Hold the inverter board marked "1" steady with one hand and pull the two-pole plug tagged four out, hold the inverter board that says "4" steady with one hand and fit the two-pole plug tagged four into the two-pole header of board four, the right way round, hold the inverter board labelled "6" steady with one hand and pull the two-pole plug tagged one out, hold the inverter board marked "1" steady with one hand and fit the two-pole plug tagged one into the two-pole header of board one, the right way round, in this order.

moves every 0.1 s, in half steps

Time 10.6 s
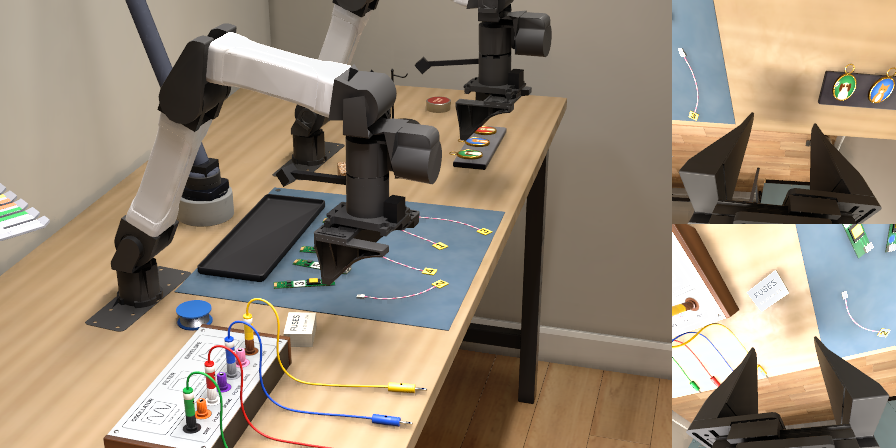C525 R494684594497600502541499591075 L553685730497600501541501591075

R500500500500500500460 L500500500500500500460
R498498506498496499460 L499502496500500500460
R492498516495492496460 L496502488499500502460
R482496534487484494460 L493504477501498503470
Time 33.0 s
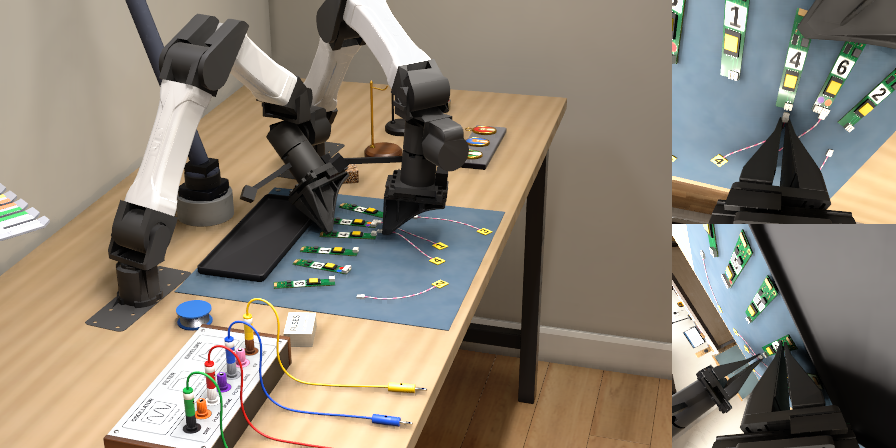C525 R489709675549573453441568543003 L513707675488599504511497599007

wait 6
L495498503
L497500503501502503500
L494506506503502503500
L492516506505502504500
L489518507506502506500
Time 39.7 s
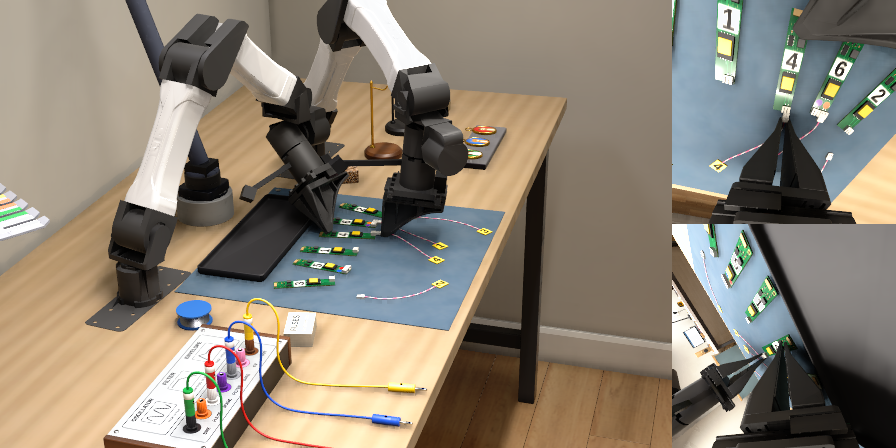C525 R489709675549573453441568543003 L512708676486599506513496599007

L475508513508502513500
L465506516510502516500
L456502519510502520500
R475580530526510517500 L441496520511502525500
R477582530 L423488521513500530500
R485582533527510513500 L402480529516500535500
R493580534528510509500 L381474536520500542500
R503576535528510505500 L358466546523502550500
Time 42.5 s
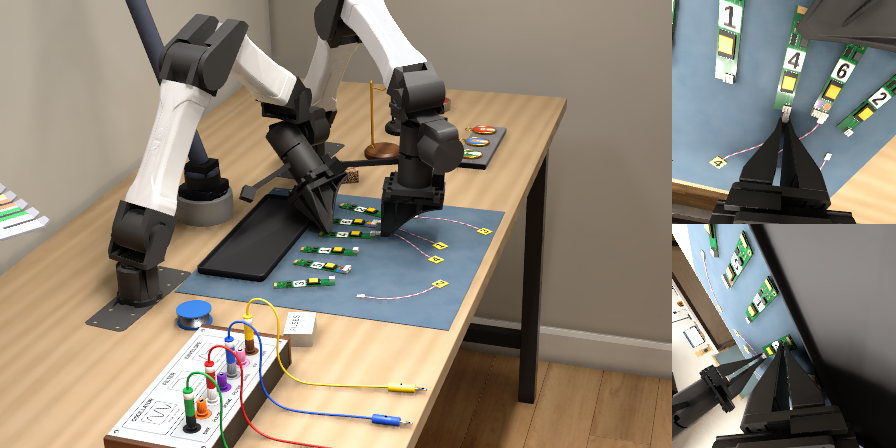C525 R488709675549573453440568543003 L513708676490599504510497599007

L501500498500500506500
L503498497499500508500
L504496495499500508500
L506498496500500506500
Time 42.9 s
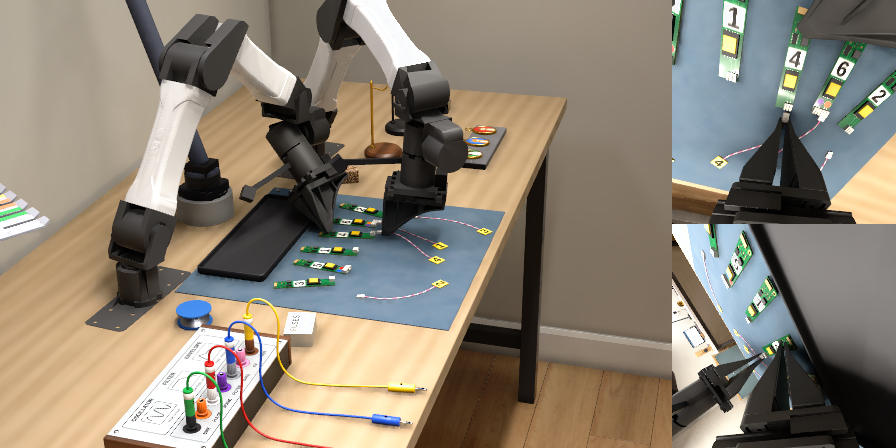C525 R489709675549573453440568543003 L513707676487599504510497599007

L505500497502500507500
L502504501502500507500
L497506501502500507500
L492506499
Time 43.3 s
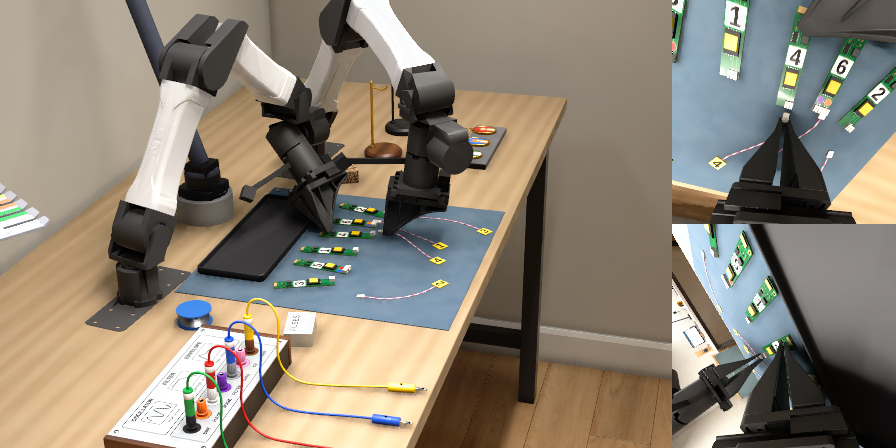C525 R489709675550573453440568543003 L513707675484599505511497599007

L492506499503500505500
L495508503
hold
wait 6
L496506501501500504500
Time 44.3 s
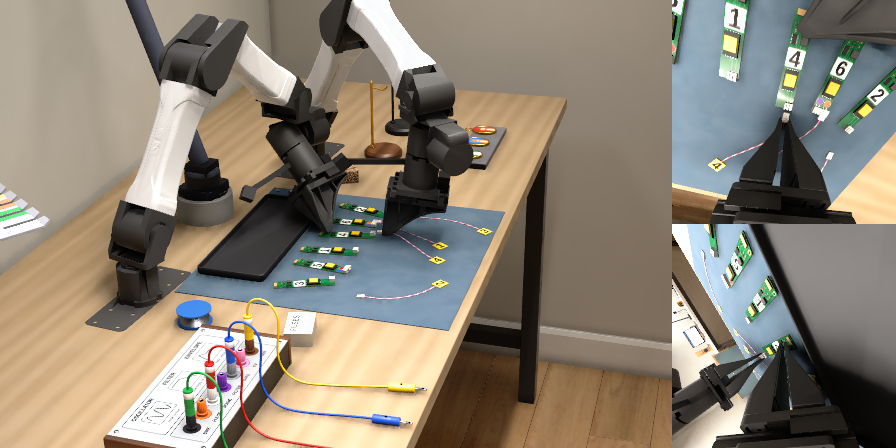C525 R489709675550573453440568543003 L513707676484599505511497599007

L494508500
L491510501500502506500
hold
L491512501503502505500
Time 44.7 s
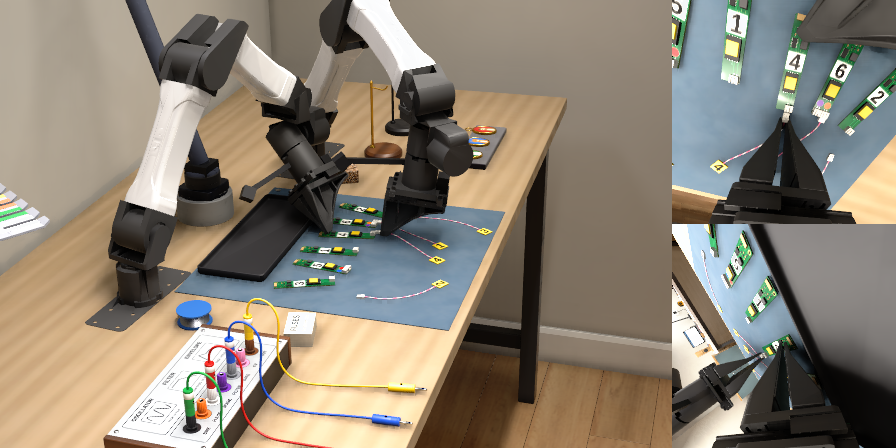C525 R489709675550573453440568543003 L512707675482598504511498599007

hold
L497510503
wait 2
L498500499499500497500
L500492500498500493500
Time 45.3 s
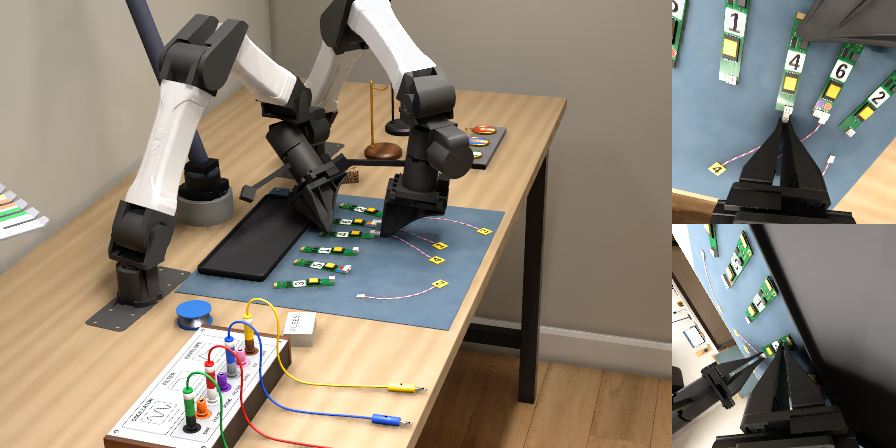C525 R489709675550573453440568543003 L512708675482598505511497599007

L502492501497500491500
L502492501497500491500
hold
L500494500498500493500
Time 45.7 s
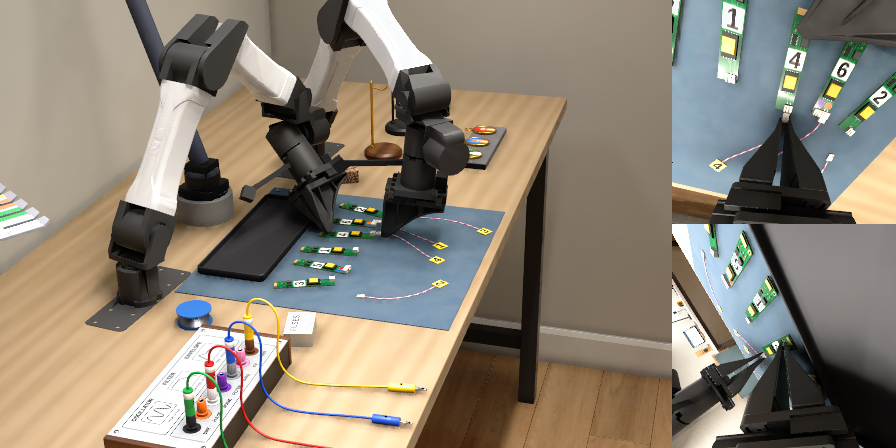C525 R489709675550573453440568543003 L513708675487599504511498599007

hold
hold
L500494500
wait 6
L500496500500502500500
L500498500500504500500
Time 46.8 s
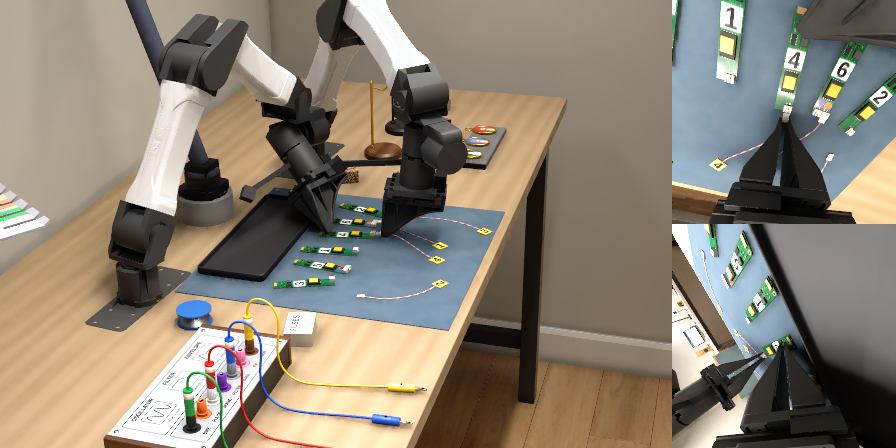C525 R489709675550573453440568543003 L513708676488599504512497599007

L497498497499504502500
L497498497
L495498496497502503500
L495498496
L488498498500502506500
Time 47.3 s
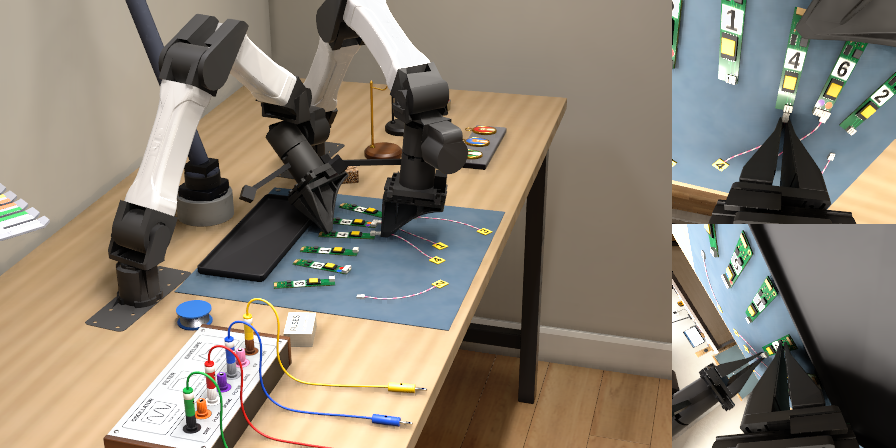C525 R489709675550573453441568543003 L512708675487599503513499599007

L484498503502500507500
L479496506503500509500
L472496508504502512500
L467494510506502515500
L462494513505502516500
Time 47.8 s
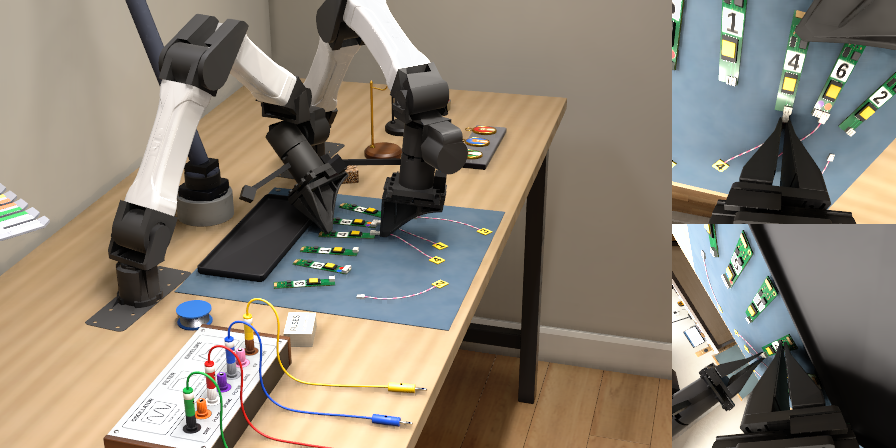C525 R489709675550573453441568543003 L512708676486599504513498599007

L460494512507502517500
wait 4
R476580528526510517500 L443490519511502523500
R477582530 L422486527516502528500
R485582531527510513500 L400482534520504536500
R493580534528510509500 L378476544523504544500
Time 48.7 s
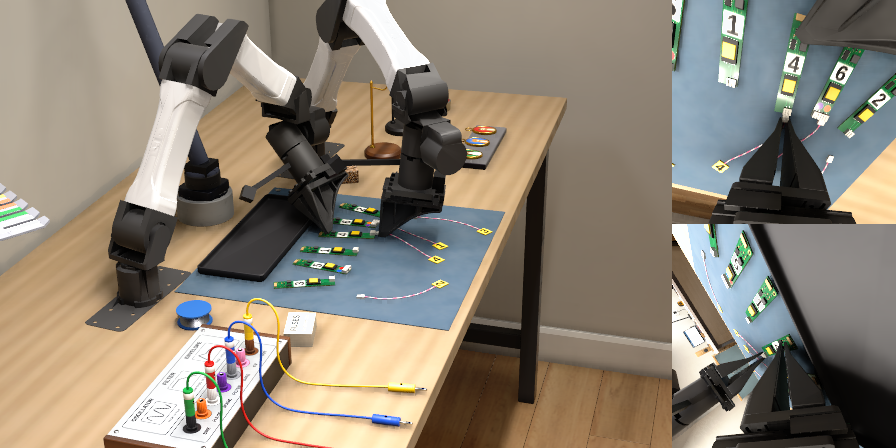C525 R489709675550573453440568543003 L511708676485599505512497599007

R503576535530510506500 L359468550528504549500
R511574535529510501500 L344460556530506554500
R516572535530510499500 L337458560531506559500
R518572535530510497500 L331454560532508561500
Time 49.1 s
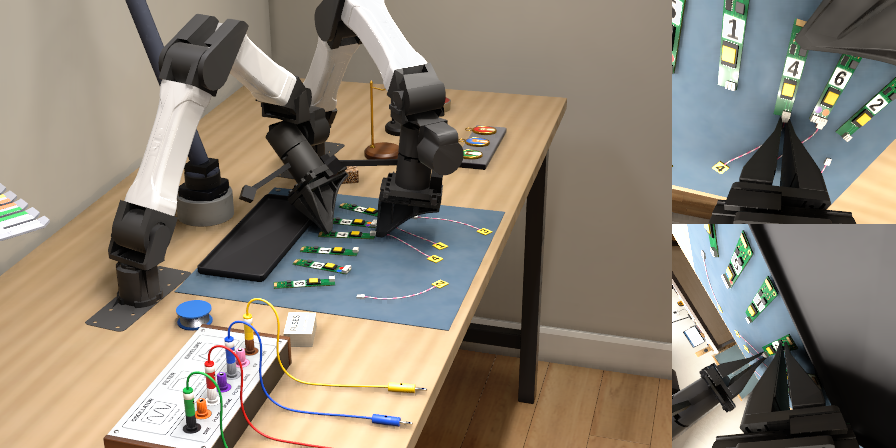C525 R489709675550573453441568543003 L509708677485599505511497599007

R518572535 L330454562534508562500
L332454560
R511574535529510501500 L346458556532506561500
R503576535530510504500 L360464553529506558500
R490576530528510511500 L375468547527506553500
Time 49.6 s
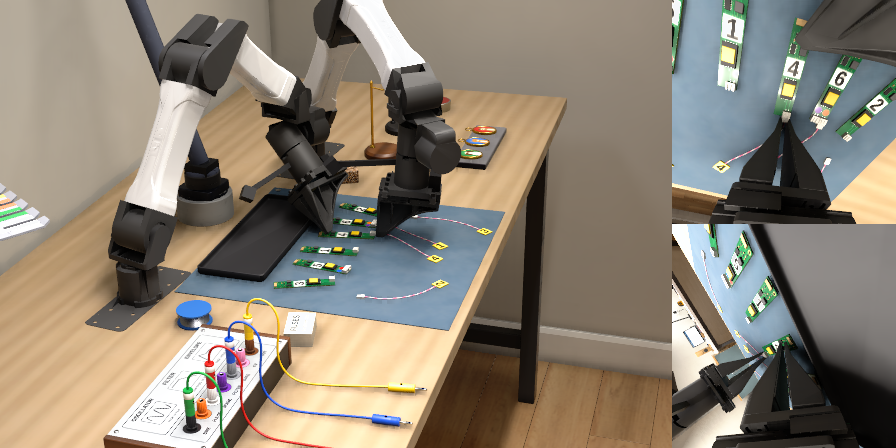C525 R489709675550573453441568543003 L510708677487599505511496599007

R478576528524510516500 L389472543523504550500
R476578528 L391474542
R476578528
hold
hold
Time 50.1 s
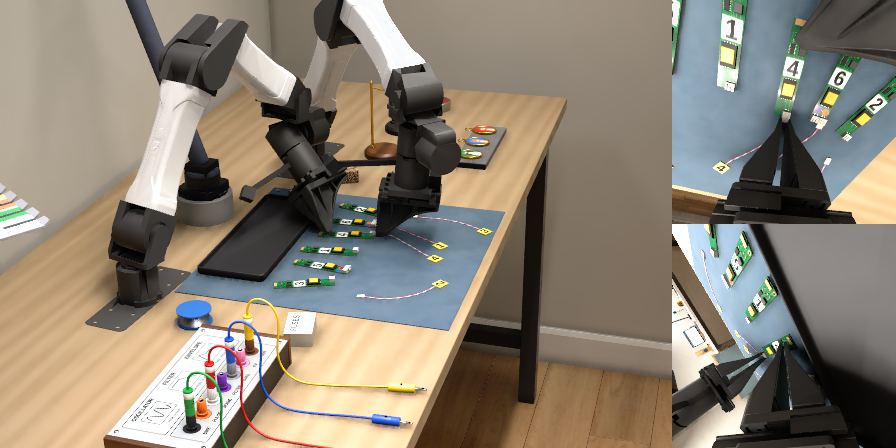C525 R488709675550573453440568543003 L510708676487599505511496599007

L409480533517504537500
L429486525512504527500
L451490515507504517500
L475496506504502508500
L499498497499502497500
L518500489495500490500
L520500490496500488500
L518500491495500490500
L506498496497500495500
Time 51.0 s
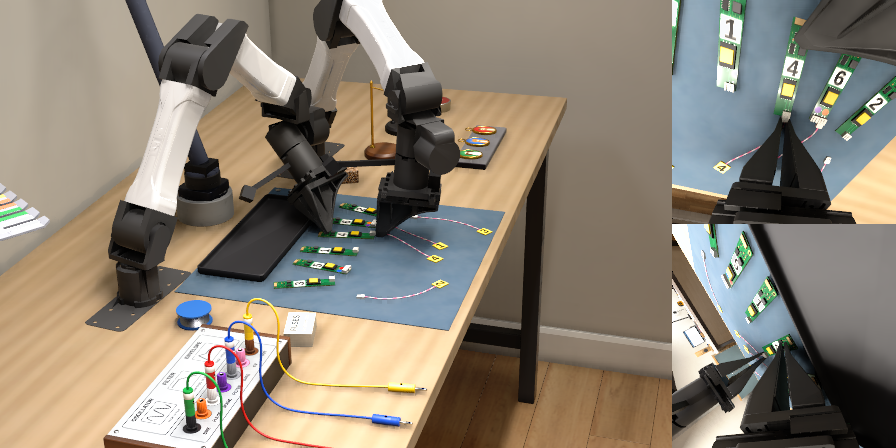C525 R488709675550573453440568543003 L510708676489599504511497599007

L492498499499502502500
L493498502
L494498500
hold
hold
L494498500500502500510
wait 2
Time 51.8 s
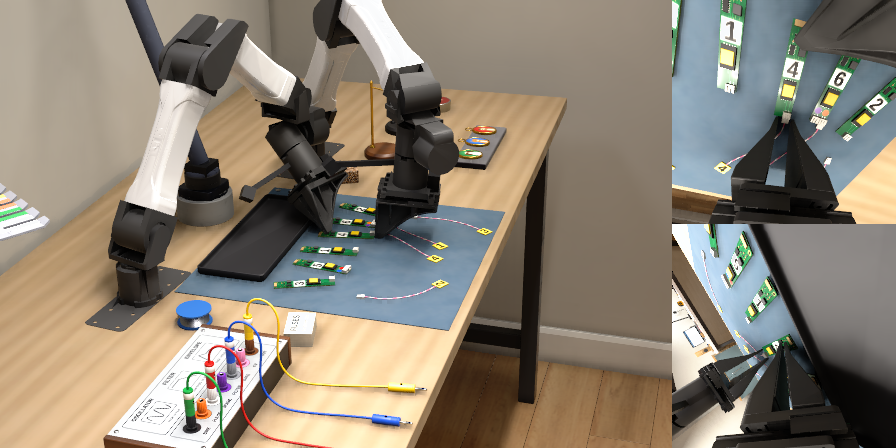C525 R488709675550573453440568543003 L510708676489599505512497599017

hold
R480566523522510516500 L498494499
R488548517516506509500 L501488498498500499500
R495530509509504505500 L505478497
R501510503504502501500 L509468497497502497500
R504498501503500499500 L511464504497506497500
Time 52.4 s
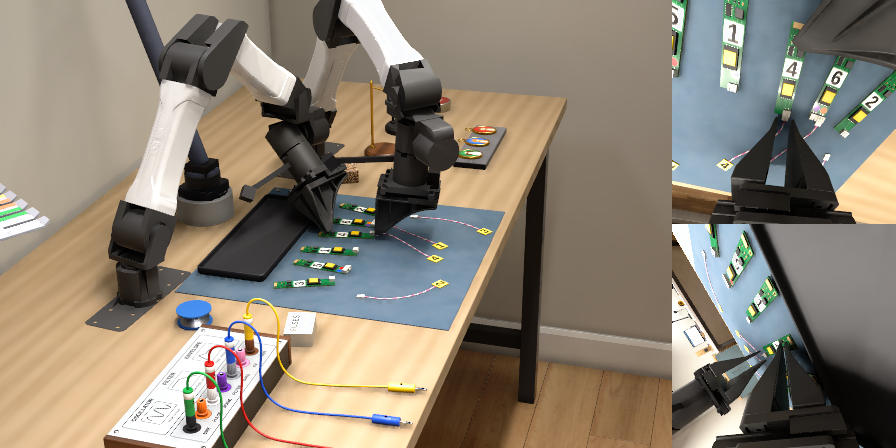C525 R489708675550572452441569542004 L511706676489599505513496599017

R505486504 L513466517499508497500
R506476513504496499500 L516472527499510496500
R505466529507488504500 L518480527496510494500
R505470542506482508500 L515490530496510494500
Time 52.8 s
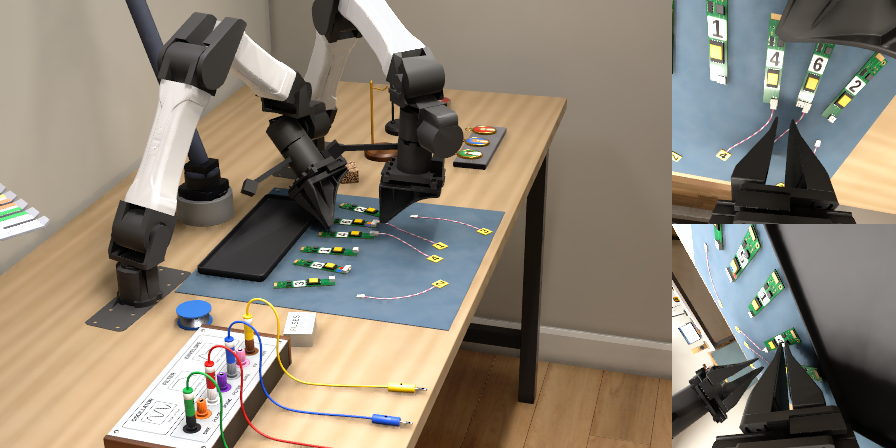C525 R489706677550574455437567539004 L513703680491599505519497598017

R503486554504478512500 L510498533497510495500
R501502555503478511500 L506502532499508496500
R501512549501482509500 L503504524499506497500
R499518535499488508500 L501504517499506497500
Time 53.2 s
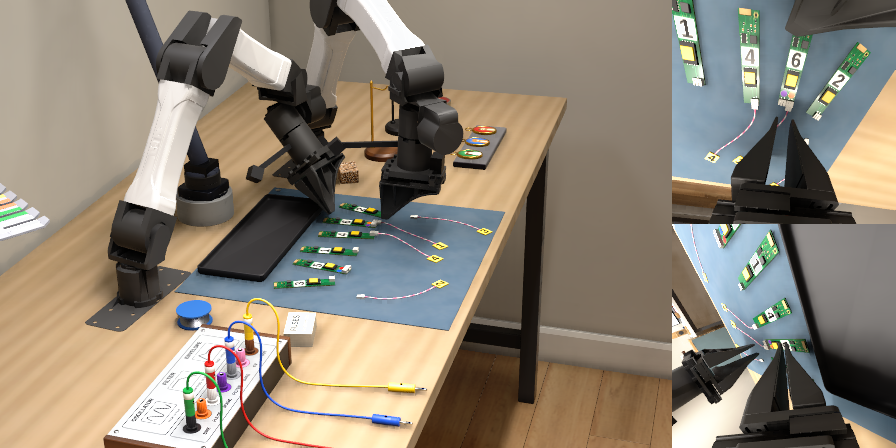C525 R490705687552577463429563532004 L514704686492600505524497597017

R499516523500492506500 L497502508
R499512515501494504500 L497498503499504497500
R499508510
hold
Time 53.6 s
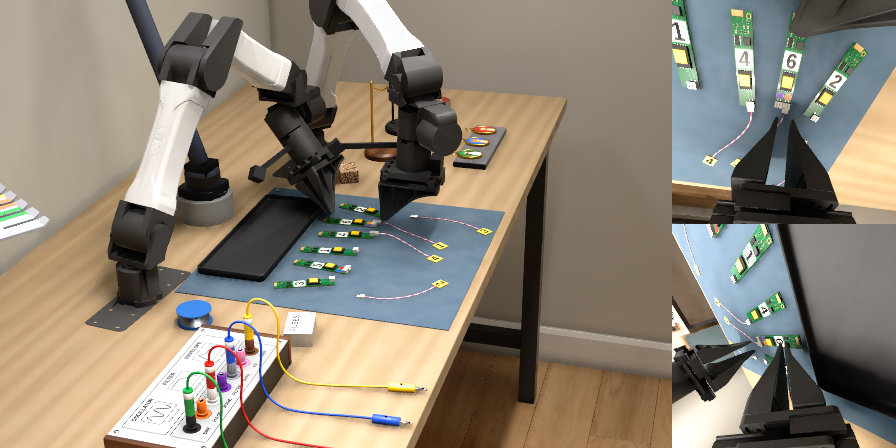C525 R490706688551578465427561530004 L513705686493600505526497597017

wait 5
R499510502 L500496500
R501514498497500501500 L498496499
R499520496 L496500501
R497524495497500501500 L495502503
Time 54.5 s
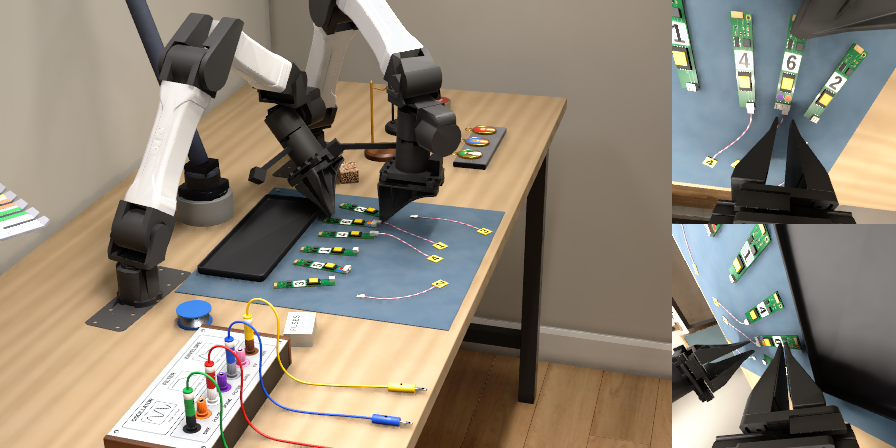C525 R490707688551578464427561530004 L513705686493600505526497597017

R499520497 L496504501
R499518497 L496504499
R498516499499500502500 L498506499499500496500
R496518501503502503500 L497508501
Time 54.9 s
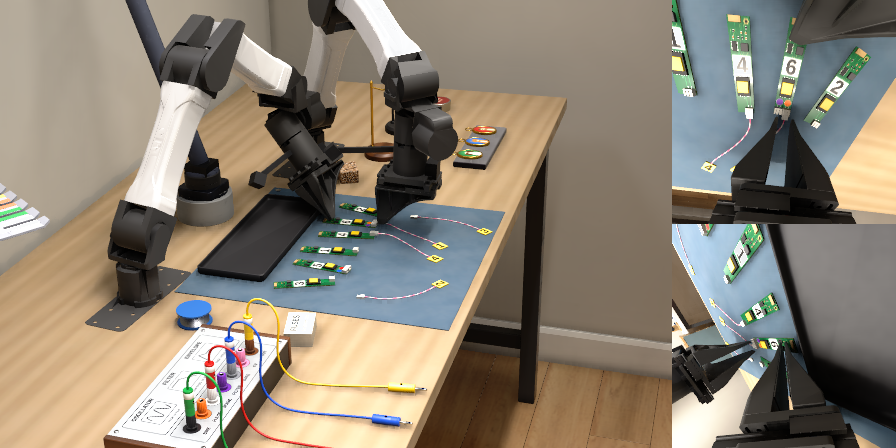C525 R490708688551578465427561530004 L512707686493600506526496596017

R487532506506502508500 L497508501
R480548508508504513500 L497508501501500498500
R473564510511506518500 L497508501
R468576513513508523500 L497508501
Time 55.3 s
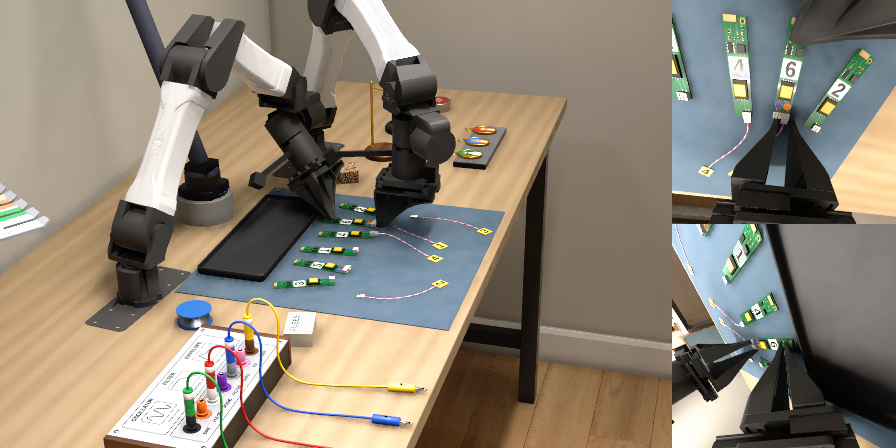C525 R490709689551579465427561531003 L512709687494600506526496596017

R466578514 L499508502502500501500
R465578516513506523500
hold
R466578514
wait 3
L499508502502500501483
hold
hold
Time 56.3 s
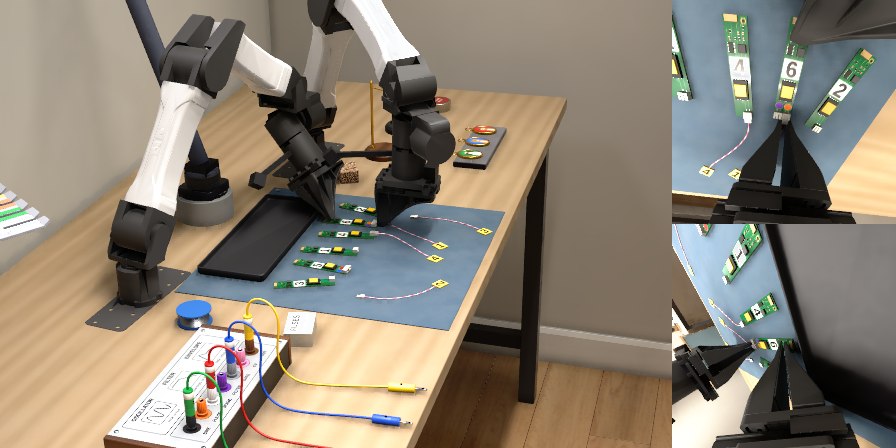C525 R490709689550579465427560531003 L512709686494600505526496596007

hold
L510506495499498496500
L531500483492498487500
L548496470486498479500
L566494459482496471500
L582492451478496465500
L592490446475494460500
L597488444473494460500
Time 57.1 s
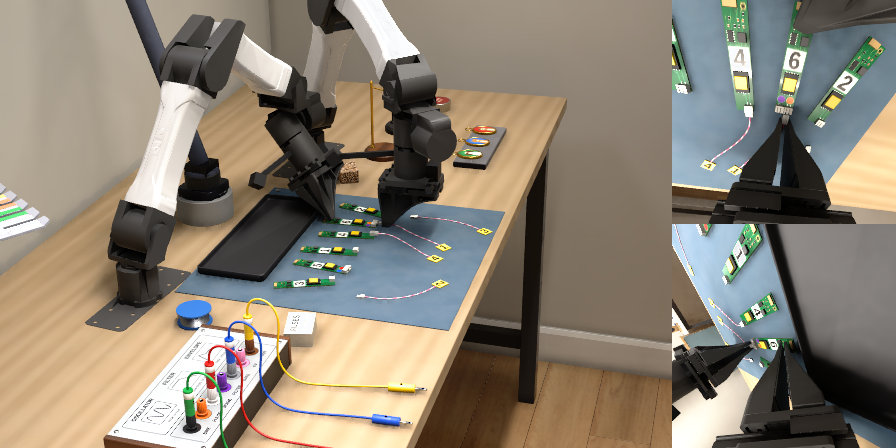C525 R490709689550579465427561531003 L517709684502600501525499597007

L588486445474494464500
L544486470487498481500
L500490494499500497500
L489490503501502504500
